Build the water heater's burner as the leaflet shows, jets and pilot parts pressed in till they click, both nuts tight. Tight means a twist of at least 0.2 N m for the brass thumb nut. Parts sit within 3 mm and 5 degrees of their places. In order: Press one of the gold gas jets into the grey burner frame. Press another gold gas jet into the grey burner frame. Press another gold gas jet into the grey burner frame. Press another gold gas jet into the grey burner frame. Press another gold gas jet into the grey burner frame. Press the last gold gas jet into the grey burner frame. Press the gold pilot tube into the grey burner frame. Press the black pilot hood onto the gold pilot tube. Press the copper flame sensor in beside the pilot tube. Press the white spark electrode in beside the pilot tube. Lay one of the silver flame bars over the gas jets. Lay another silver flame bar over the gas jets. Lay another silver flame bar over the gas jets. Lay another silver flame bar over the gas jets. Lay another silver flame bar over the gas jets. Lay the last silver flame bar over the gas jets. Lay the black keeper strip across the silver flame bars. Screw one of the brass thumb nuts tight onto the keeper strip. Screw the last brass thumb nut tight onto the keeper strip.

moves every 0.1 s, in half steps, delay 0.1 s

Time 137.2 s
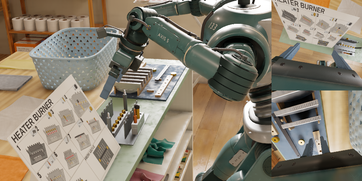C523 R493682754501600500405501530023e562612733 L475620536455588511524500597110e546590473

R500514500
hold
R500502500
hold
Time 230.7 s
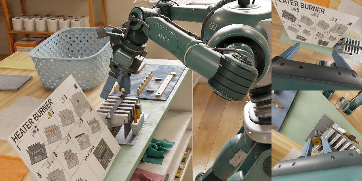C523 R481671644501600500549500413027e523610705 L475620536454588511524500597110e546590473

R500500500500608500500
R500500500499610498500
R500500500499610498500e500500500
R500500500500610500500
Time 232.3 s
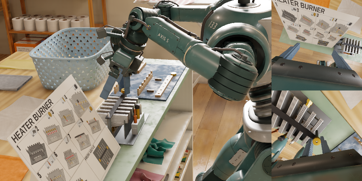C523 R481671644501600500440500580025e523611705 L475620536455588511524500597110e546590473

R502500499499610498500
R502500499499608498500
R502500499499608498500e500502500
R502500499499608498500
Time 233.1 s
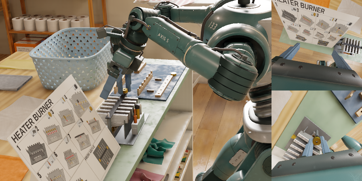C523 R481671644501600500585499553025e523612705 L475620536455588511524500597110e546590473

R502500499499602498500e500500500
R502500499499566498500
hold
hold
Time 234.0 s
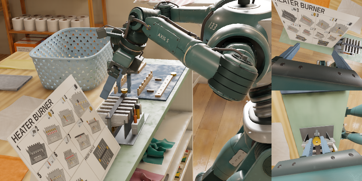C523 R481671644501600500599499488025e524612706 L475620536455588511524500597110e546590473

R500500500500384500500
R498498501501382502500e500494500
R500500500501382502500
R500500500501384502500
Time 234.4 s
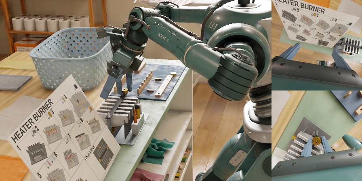C523 R481671644501600500575499566032e524612705 L475620536455588511524500597110e546590473

R500500500500384500500
R498498501500384500500e501492502
R500500500500382500500
R500500500501382502500
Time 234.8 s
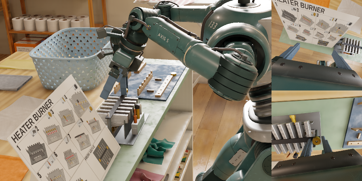C523 R481671644501600500512500599032e523612705 L475620536455588511524500597110e546590473

R500500500501384502500
R500500500500384500500e501496502
R500500500500382500500
R500500500500382500500
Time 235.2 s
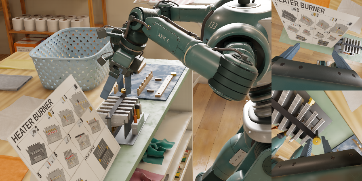C523 R481671644501600500434501576032e523611705 L475620536455588511524500597110e546590473

R500500500501384502500e500496500
R500500500501384502500
R500500500500384500500
R500500500500384500500e501492502
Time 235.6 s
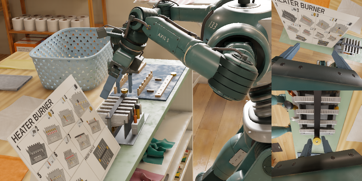C523 R481671644501600500400501491032e523610705 L475620536454588511524500597110e546590473

R500500500498384501500
R500498500499384503500
R500500500501384502500
R500500500501382502500
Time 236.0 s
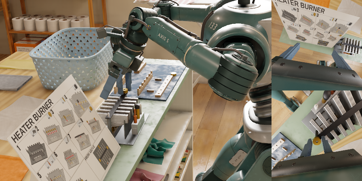C523 R481671644501600500440500420032e523610706 L475620536455588511524500597110e546590473

R500500500500382500500e500496500
R500500500500384500500
R498500501501384502500
R500502500501390502500e501494502
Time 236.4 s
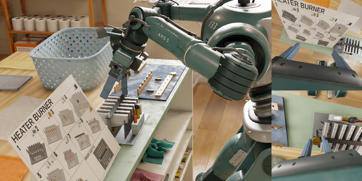C523 R481671644501600500509500400032e523609705 L475620536454588511524500597110e546590473

R500500500500428500500
hold
hold
hold
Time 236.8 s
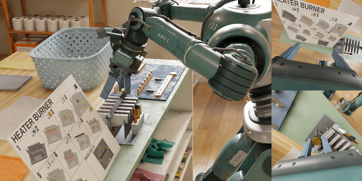C523 R481671644501600500558499418032e523609705 L475620536455588511524500597110e546590473

R500500500500544500468
R500500500500586500500
R500500500500606500500
R500500500499608498500e500502500
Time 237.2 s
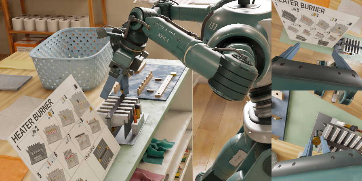C523 R481671644501600500522500403026e523609705 L475620536454588511524500597110e546590473

R500500500499610498500
R500500500500608500500
R500500500500608500500e500498500
R500500500499608498500
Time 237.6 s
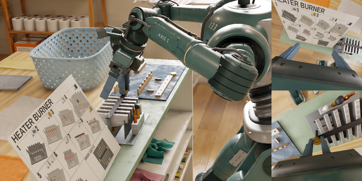C523 R481671644501600500447500415025e523610705 L475620536455588511524500597110e546590473

R500500500499608498500
R500500500500608500500
R500500500500608500500e500500500
R500500500499608498500
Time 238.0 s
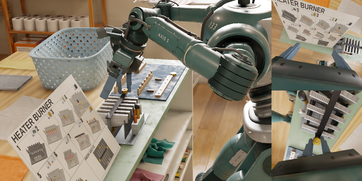C523 R481671644501600500403501476025e523610705 L475620536455588511524500597110e546590473

R501500502499608498500
R501500502499610498500e500500500
R501500502501610497500
R502500499501608497500
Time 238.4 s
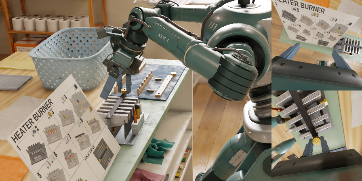C523 R481671644501600500410501543024e524611706 L475620536455588511524500597110e546590473

R500500500499608498500
R500500500499610498500e500500500
R500500500499608498500
R500500500499610498500
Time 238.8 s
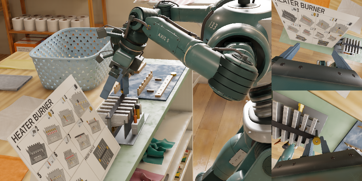C523 R481671644501600500465500594024e523611705 L475620536454588511524500597110e546590473

R500500500499610498500e500502500
R500500500499608498500
R500500500499608498500
R500500500499608498500e500502500
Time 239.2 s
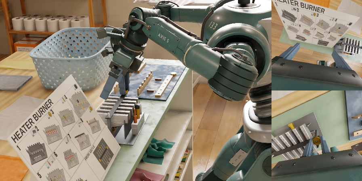C523 R481671644501600500550499587024e523611705 L475620536455588511524500597110e546590473

R501500502499610498500
R501500502499608498500
R501500502499608498500e500500500
R501500502499602498500
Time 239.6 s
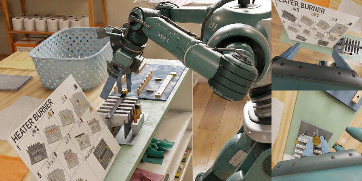C523 R481671644501600500596499527024e523612705 L475620536455588511524500597110e546590473

R501500502500566500500
hold
hold
hold
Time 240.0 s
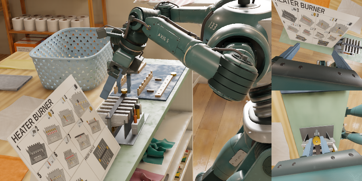C523 R481671644501600500599499488024e523612705 L475620536455588511524500597110e546590473

R501500502500454500510
R501500502500406500508
R500500500500384500500e501492502
R502500499501384502500
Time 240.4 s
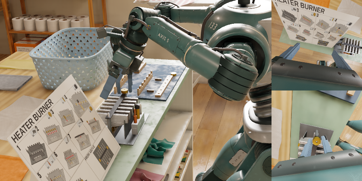C523 R481671644501600500596499529032e524613706 L475620536454588511524500597110e546590473

R500498500501382502500
R500500500500382500500
R500500500500384500500
R499500498500384500500e501492502
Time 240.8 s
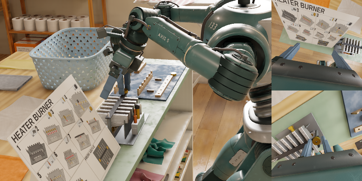C523 R481671644501600500542499591032e523612706 L475620536454588511524500597110e546590473

R500500500501382502500
R500500500501384502500
R500500500500382500500
R500500500500384500500e501492502
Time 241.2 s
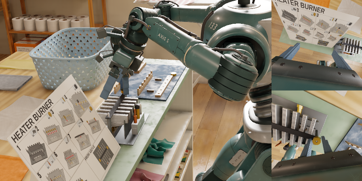C523 R481671644501600500461500592032e523611705 L475620536455588511524500597110e546590473

R500500500500384500500
R500500500501384502500
R500500500500382500500
R500500500500382500500e500496500
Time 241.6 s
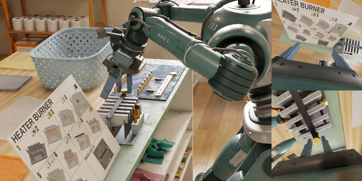C523 R481671644501600500405501532032e523610705 L475620536455588511524500597110e546590473

R500500500501384502500
R500500500499384503500
R500500500500384500500
R500498500500382500500e501492502
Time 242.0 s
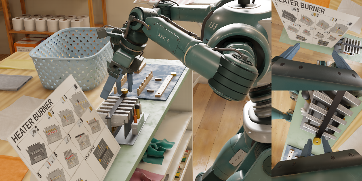C523 R482671644501600500408501461032e523610705 L475620536454588511524500597110e546590473

R500500500501384502500
R500500500499382503500
R500500500500382500500
R500500500500382500500e500498500
